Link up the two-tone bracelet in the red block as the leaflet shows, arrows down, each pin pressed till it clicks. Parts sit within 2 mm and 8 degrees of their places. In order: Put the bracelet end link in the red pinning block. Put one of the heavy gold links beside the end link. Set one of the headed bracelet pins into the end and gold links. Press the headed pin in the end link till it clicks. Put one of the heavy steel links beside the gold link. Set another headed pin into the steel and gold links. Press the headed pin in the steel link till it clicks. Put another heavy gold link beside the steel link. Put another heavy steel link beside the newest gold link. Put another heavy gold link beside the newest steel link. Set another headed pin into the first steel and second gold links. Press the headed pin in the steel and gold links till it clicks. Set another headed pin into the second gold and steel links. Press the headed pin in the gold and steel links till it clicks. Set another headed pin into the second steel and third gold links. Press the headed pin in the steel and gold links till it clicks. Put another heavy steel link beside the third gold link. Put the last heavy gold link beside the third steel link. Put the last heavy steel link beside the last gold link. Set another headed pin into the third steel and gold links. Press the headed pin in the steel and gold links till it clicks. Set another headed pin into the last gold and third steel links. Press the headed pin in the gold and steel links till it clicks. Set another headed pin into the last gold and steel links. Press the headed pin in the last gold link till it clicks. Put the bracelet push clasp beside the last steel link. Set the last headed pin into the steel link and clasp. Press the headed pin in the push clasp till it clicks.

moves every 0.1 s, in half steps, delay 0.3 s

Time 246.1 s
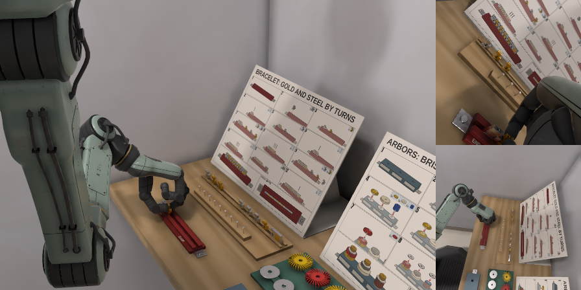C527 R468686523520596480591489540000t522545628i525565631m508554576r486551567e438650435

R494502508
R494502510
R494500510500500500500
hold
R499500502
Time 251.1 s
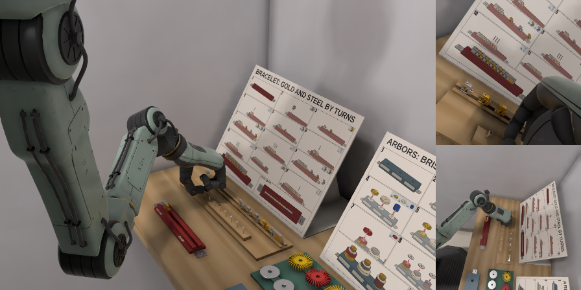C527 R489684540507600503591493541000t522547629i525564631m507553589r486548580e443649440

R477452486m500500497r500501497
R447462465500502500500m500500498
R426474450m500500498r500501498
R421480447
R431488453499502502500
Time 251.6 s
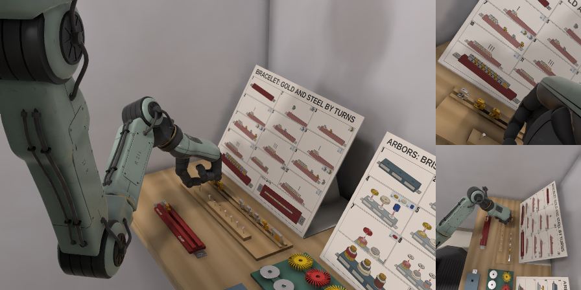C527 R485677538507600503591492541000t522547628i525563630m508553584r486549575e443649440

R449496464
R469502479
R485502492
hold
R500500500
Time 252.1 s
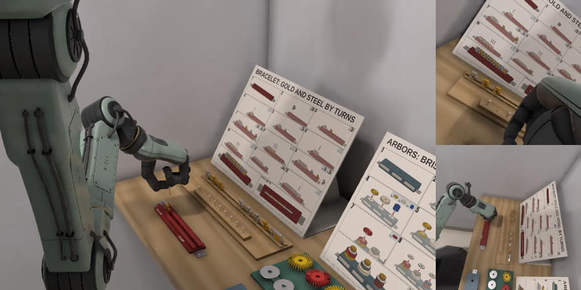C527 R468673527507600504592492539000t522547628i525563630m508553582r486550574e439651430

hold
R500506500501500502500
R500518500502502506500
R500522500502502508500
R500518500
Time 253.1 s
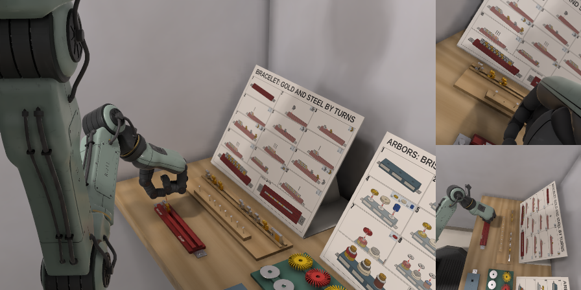C527 R466678526502600504592496538000t522547628i525563630m508553582r486550574e439651428

hold
hold
hold
R500502500
R500504500
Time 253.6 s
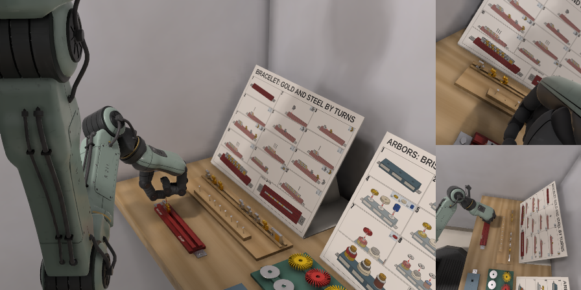C527 R466679526502600504592496538000t522547628i525563630m508553582r486550574e439651427

R502506499
R502508499
R500510500
R499510498
R499508498
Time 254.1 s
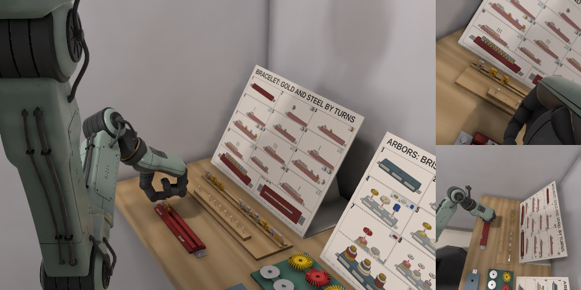C527 R466680526502600504592496538000t522547628i525563630m508553582r486550574e439651427

hold
hold
R500502500
Rt501502499i500498499
Rt500501500i500499500
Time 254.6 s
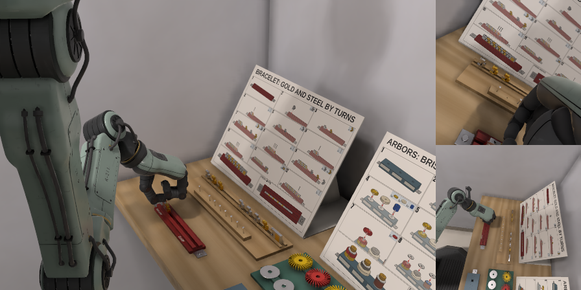C527 R466681526502600504592496538000t522547628i525563630m508553582r486550574e439651426

Rt500499500i500501500
hold
Rt500498500i500502500
Rt500498500
Rt500496500i500503500
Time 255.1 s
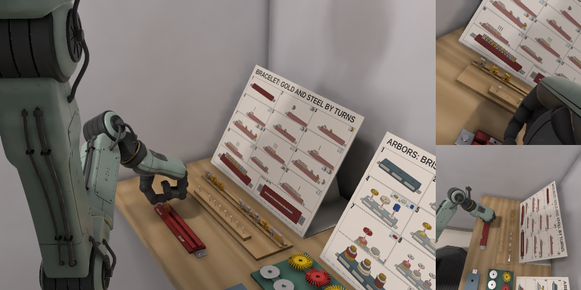C527 R466681526502600504592496538000t522547628i525564630m508553582r486550574e439651426

Rt500495500i499507500m500500503r500499503
Rm500500505r500499504
Rm500500506r500499505
hold
Rr500500502
Rm500500501
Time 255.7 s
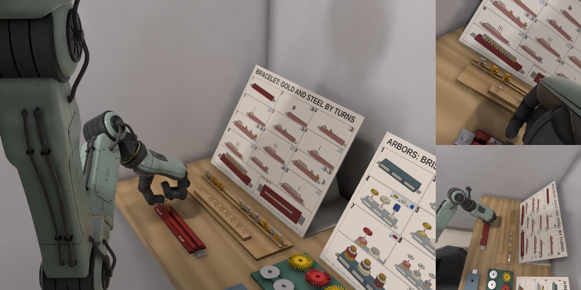C527 R466681526502600504592496538002t522541628i525571630m508553585r486549576e439651426

R500492500499498496500
R501486502498500492500
R510490507498500494500
R520496511
R517502508
R510506506
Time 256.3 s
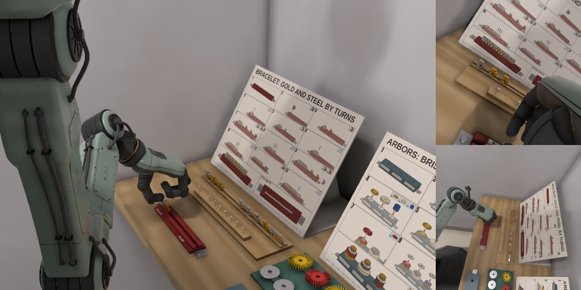C527 R467680526505600503592494539003t522540628i524572630m508553589r486549579e439651427

R505510503
R500512500
R499514498t500500501
R500514500
R500516500
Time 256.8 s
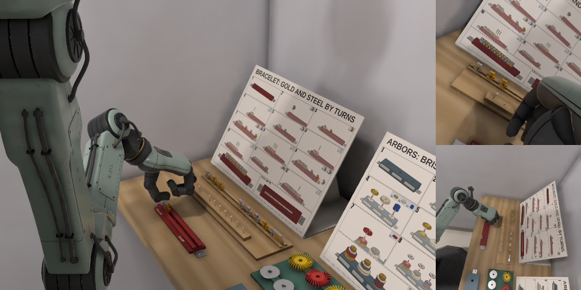C527 R470681528506600503592493539003t522541628i524572630m508553589r486549579e439651428

R500518500t500497503
R500520500
R500518500t501496504
R500512500t501496504
Rt501495504
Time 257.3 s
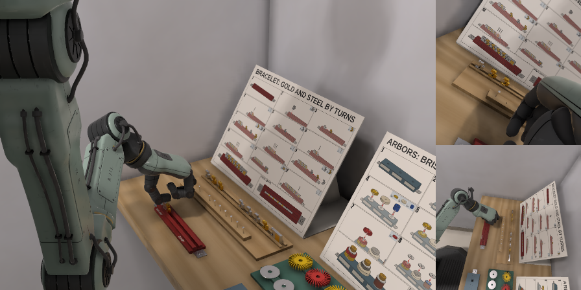C527 R470682528506600503592493539000t522543626i524572630m508553589r486549579e439651428

hold
R500510500t501495504
Rt501494504
R502506499
R513488501498500499500t501494504
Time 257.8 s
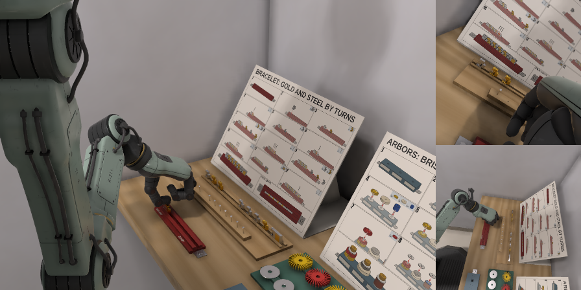C527 R470684528506600503592493539001t522542627i524572630m508553589r486549579e439651428

R532468502495500497500t501495504
R565468503493500498500t500499501
R594484501489500499500t500503498
R606494502487498499500t499504497
R607494504489498499500
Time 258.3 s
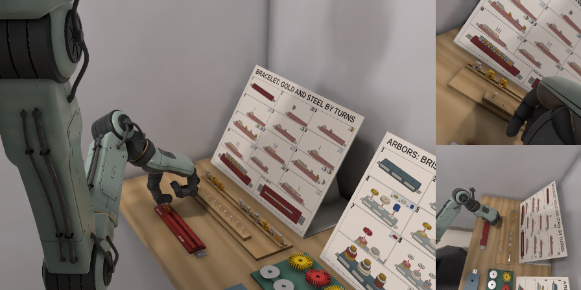C527 R473680528506600501592493539007t523537631i524572630m508553589r486549579e440651430

R604494502489500499500
R598496502489500497500
R573506502
R544516500496500499500
R520514499498500499500
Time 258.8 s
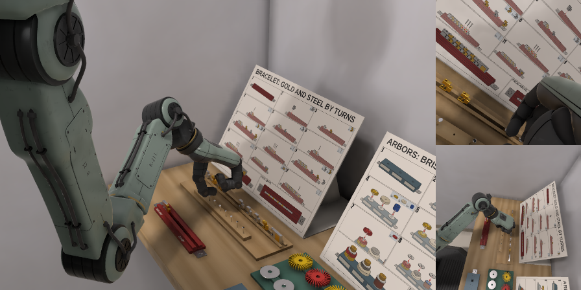C527 R501678528506599491591498540003t522540629i524572630m508553589r486549579e446649440

hold
hold
hold
R498516501
R498532501
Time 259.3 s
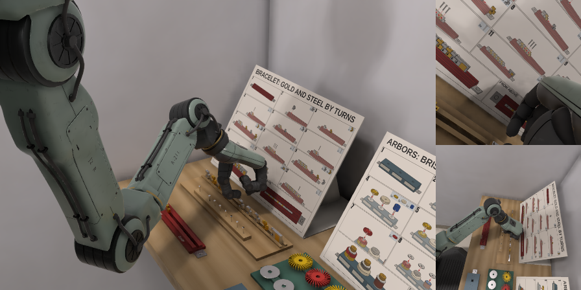C527 R512680528506599486591500541003t522540629i524572630m508553589r486549579e450648443

R500534500
R500526500
R500514500
hold
hold
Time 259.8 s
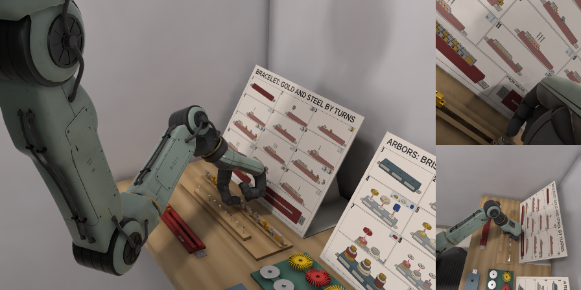C527 R512685528507599486591499540003t522540629i524572630m508553589r486549579e450648442

Ri500499500
Rt500504500i500495500
hold
Rt500504500i500495500
Rt500504500i501495500
Ri501495500
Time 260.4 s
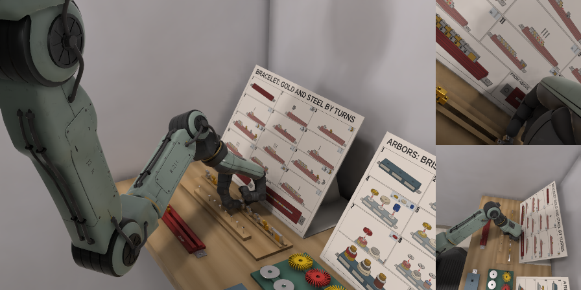C527 R512687528507599487591499540000t522542629i524570631m508553589r486549579e449648442

Rt500501499i500499499
Rt501503497i501497497m500500497r500500498
Rt501506496i501495496m500500496r500500496
hold
R500496500t501507497i501494497m500500496r500500497
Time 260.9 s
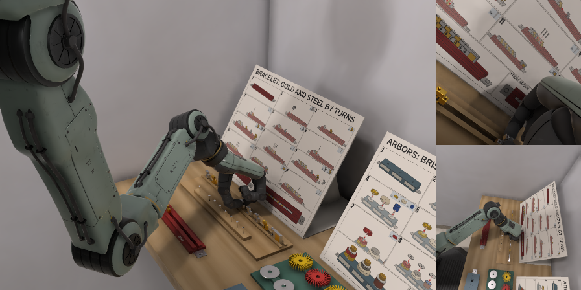C527 R512687528507599487591499540000t522544629i525566631m508553589r486549579e449648442

R500476500m500500496r500500497
R493458498r500500497
R464460491m500500496r500501497
R432472486m500500496r500501497
R412486483498500499500
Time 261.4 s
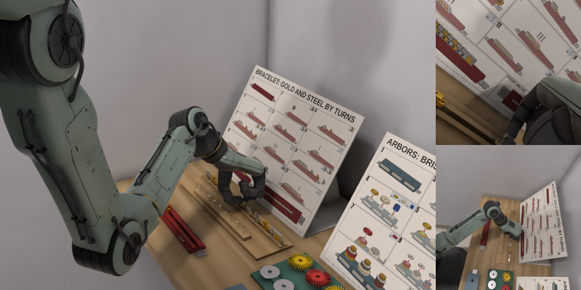C527 R512683528507599487591499540000t522545628i525566630m508553582r486549574e450648442

R405496481493500498500m500500497r500501497
R405504481484502496500
R406512483477502492500m500501498r500501498
R409514486476502490500
R416514488477502492500
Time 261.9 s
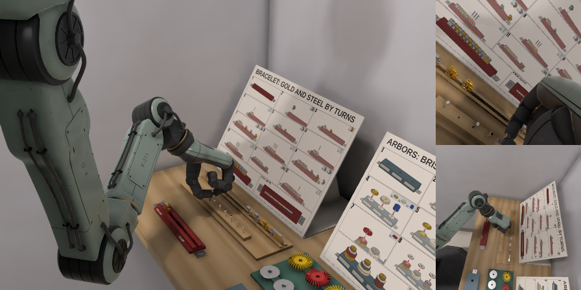C527 R492678524509598484591498540000t522545628i525566630m508553577r486550569e444650438

R439518490482502495500
R463522494489500497500
R484516496494500500500
hold
R500500500
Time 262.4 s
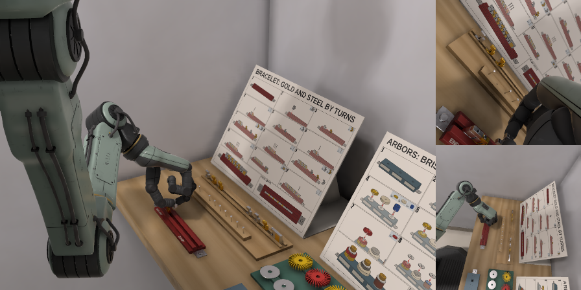C527 R471682520516593467592498539000t522545628i525566630m508554576r486551568e439649440

hold
hold
R499506502
R499510502
R501508502502500499500
R502504501505500496500
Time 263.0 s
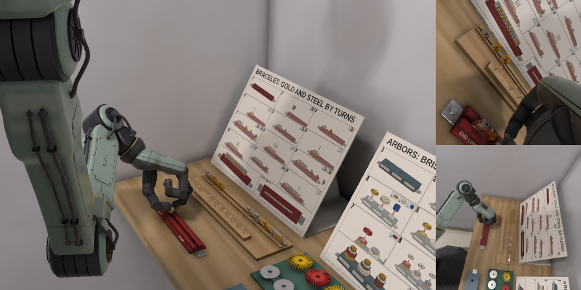C527 R470683520516592465592499539000t522545628i525566630m508554576r486551568e438649440

R502504499513498494500
R499506496519496495500
R498508494525498499500
R498508494524500504500
R500506494524500504500
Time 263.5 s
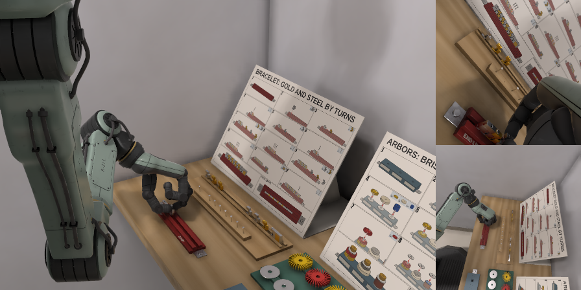C527 R470685520519594471591493540000t522545628i525566630m508554576r486551568e438650438

R499504496522498504500
R496502501513498503500
R496500507504500501500
R495502512
R494502510
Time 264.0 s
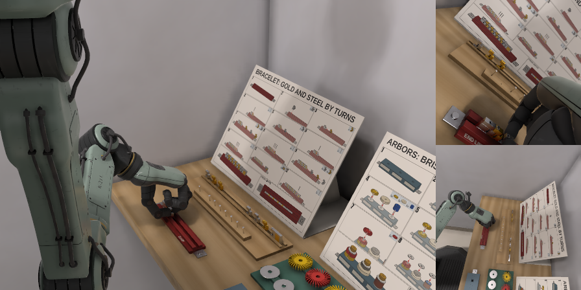C527 R470687520517598492591487539000t522546628i525566630m508554576r486551568e439651425

R495500505
hold
hold
Rt502503499i501496498
Rt501500500i500499500
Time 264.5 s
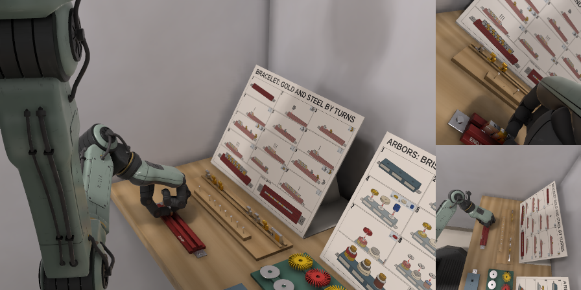C527 R469687522517598493591487539000t521546628i525566630m508554576r486551568e438651426

Rt500499500i500501500
hold
Rt500499500i500501500
Rt500498500i500501500
Rt500496500i499504500
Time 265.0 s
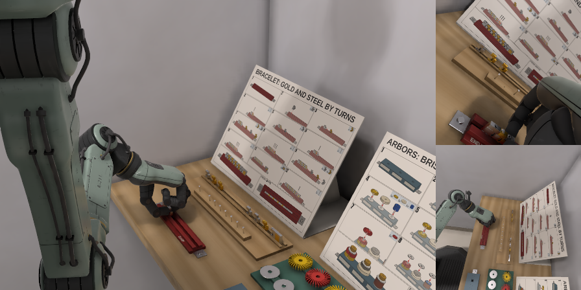C527 R469687522517598493591487539000t521545628i525567631m508554576r486551568e438651426

hold
Rt501498500m500499503r500499503
Rm500500507r500499506
R502484501i500501500m500500507r500499506
R507456502m500500507r500499507
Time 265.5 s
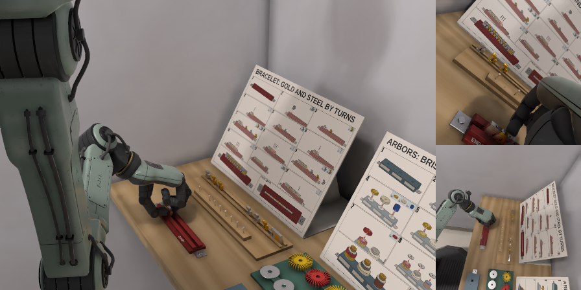C527 R468687522517598493591487539003t521541628i524571631m508554576r486551568e438651426

R528446513503500503500m500499506r500499506
R563458532507498509500m500499506
R585472545510496512500
R590480546511496511500
R575490537510498507500
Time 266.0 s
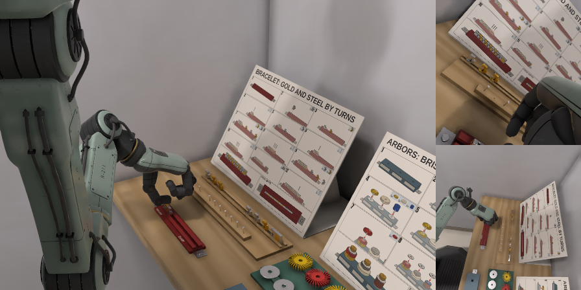C527 R473679524515599494591488539003t522541628i524572631m508552587r486549578e439651429

R551504525507500504500
R527512513505500503500
hold
hold
hold
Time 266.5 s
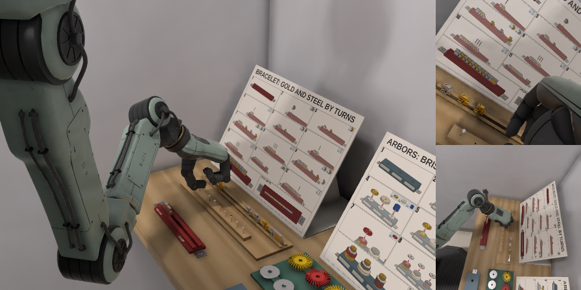C527 R492676534506600502591493540003t522541628i524572631m508552589r486549579e444650438

R500518500
R498534501
R498536501
R500526500
R499514498
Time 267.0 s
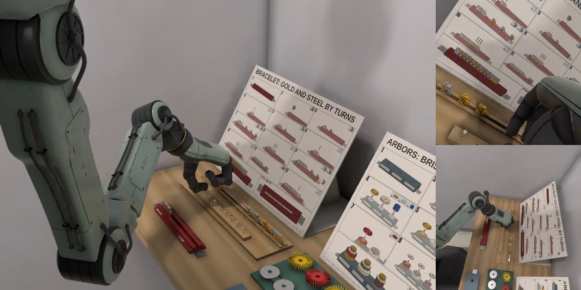C527 R492679535506600503591493540003t522541628i524572631m508552589r486549579e444650437

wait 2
R500500500
Rt501501501i500498500
Rt500505500i500495500
Ri500495500
Rt500504500i500495500
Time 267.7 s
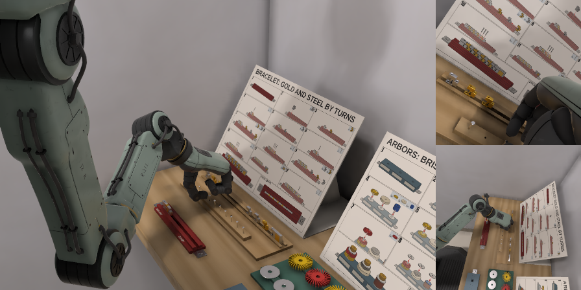C527 R492684535506600503591493540003t522541628i524572631m508552589r486549579e443650435

Rt501503500i501495500
Rt501503500i501495500
R500496500t500504500
R498474501t500499500i500499500
R491454496t500502498i500497498m500500499
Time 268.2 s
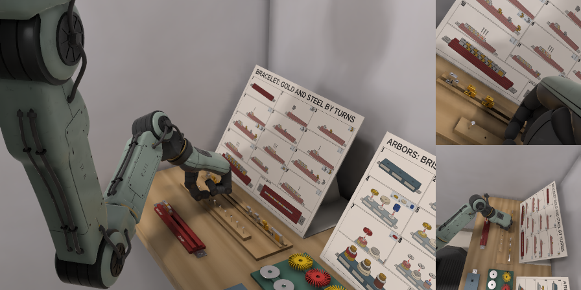C527 R492684535506600503591493540000t522546629i525565631m508552589r486549579e443650435

R459456480t501503497i501496497m500500497r500500497
R428468466m500500496
R414478460500502500500m500500496r500500496
R416484459m500500497r500501497
R435492468498502501500m500500497r500501497
